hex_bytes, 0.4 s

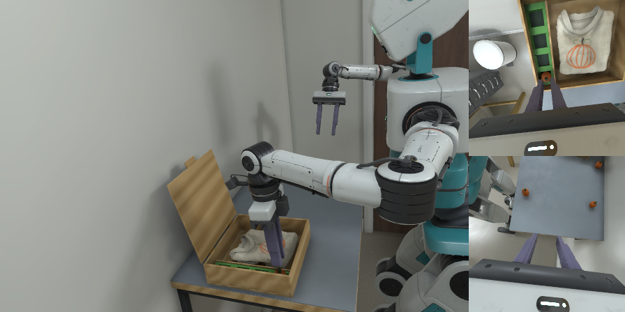R 320 438 1346, -24 90 -36, -92 -8 40, 50. L 33 521 682, 7 100 -3, 36 0 93, 18. Base. Camera 609, -5 34 94, 99 14 0

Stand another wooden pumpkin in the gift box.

8008008008008008009BC7D59366F2800800800D38800800800
